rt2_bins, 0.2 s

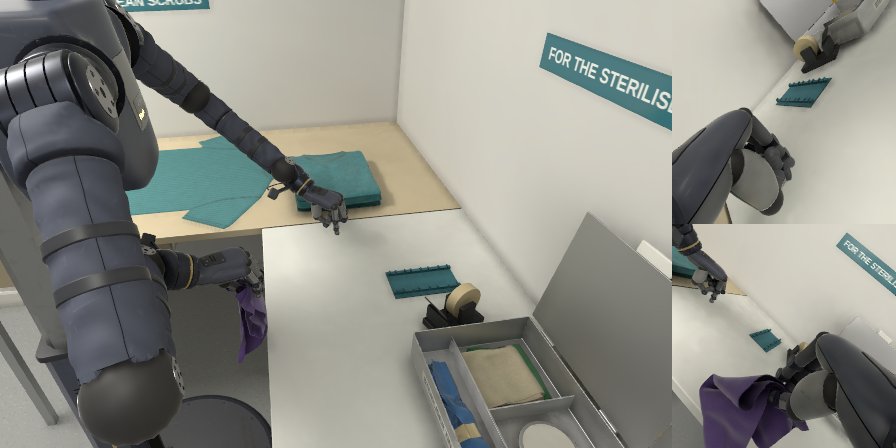R 255 -112 1024, 41 11 -90, 87 23 43, 1, tips 15 34 125, 22 51 126, 4 50 126, -13 47 122, -28 49 109. L 517 181 907, 25 -23 -94, -70 63 -34, 0, tips 21 -45 81, 17 -48 125, 6 -44 74, -10 -40 67, -22 -39 60. Base. Camera 236 -794 1611, 23 80 -56, 96 -28 -1

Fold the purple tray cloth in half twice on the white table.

0 129 128 121 128 128 128 255 128 128 128 128 128 128 128 128 128 128 128 128 128 128 128 128 128 128 128 128 128 255 128 128 128 128 128 128 128 128 128 128 128 128 128 128 128 128 128 128
